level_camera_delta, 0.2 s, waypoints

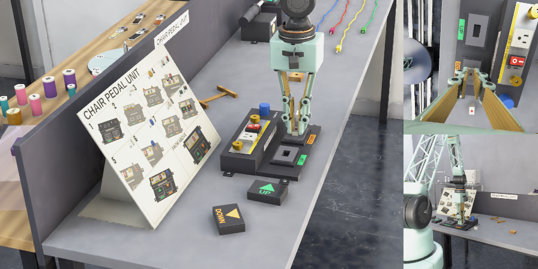R 201 809 1552, 0 100 0, -94 0 35, 15. Camera 864, -3 47 88, 100 6 0

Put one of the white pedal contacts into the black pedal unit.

R500500500500500500485
